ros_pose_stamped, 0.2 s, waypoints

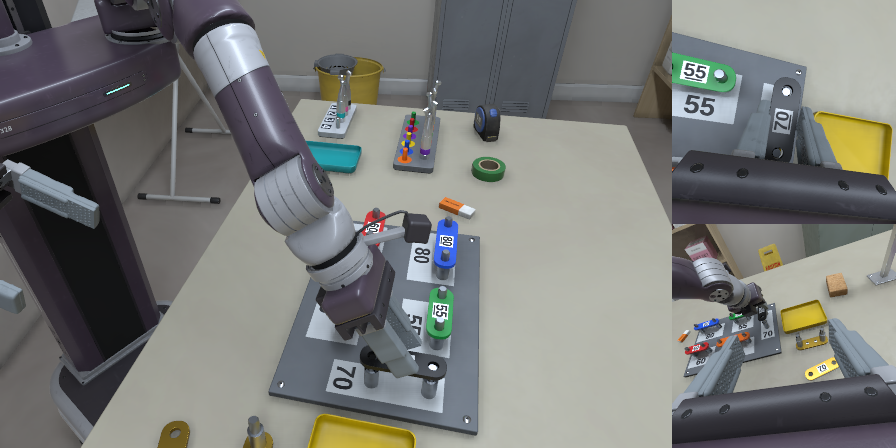R 479 -184 260, 83 42 -38, 42 -90 -9, 94. L 712 49 78, 55 16 -82, 46 -88 14, 31. Camera 895 -271 557, -52 58 -63, 76 65 -2
right_pose: {position: {x: 0.4786, y: -0.1837, z: 0.2596}, orientation: {x: -0.816, y: -0.154, z: -0.536, w: 0.154}}
right_gripper: {position: 0.0940}
left_pose: {position: {x: 0.7122, y: 0.0486, z: 0.0776}, orientation: {x: -0.921, y: -0.249, z: -0.298, w: 0.007}}
left_gripper: {position: 0.0314}

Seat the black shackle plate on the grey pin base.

right_pose: {position: {x: 0.4790, y: -0.1838, z: 0.2594}, orientation: {x: -0.815, y: -0.155, z: -0.537, w: 0.154}}
left_pose: {position: {x: 0.7119, y: 0.0483, z: 0.0615}, orientation: {x: -0.921, y: -0.249, z: -0.299, w: 0.005}}
left_gripper: {position: 0.0004}
